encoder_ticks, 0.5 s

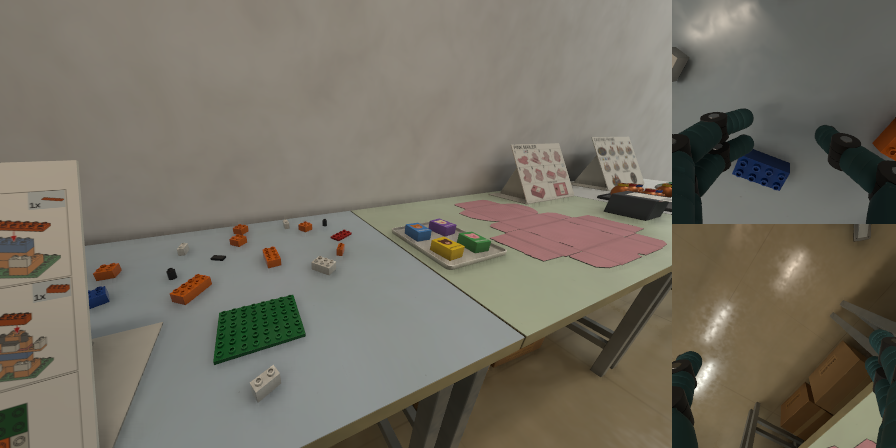R joints 74 107 -64 113 106 -85 -57, 352 -442 248, -1 0 -100, 14 99 0, 126, tips 0 -75 146, 12 74 147, -12 74 147. L joints 58 99 -97 60 -47 58 67, 278 734 66, 1 -3 -100, -31 95 -3, 48, tips 0 33 145, 12 -32 146, -12 -32 146. Torso joints 481. Base. Head 22 22. Camera 195 35 293, 86 34 -38, 37 -93 0
2889,3265,1323,3336,3258,1085,1401,126,0,-75,146,12,74,147,-12,74,147,2704,3179,940,2726,1515,2704,2808,48,0,33,145,12,-32,146,-12,-32,146,481,0,0,2048,2293,2303

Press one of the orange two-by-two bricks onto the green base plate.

2889,3269,1323,3339,3259,1085,1401,126,0,-75,146,12,74,147,-12,74,147,2703,3183,940,2731,1516,2700,2807,48,0,34,146,12,-32,146,-12,-32,146,481,131,-43,1926,2292,2303
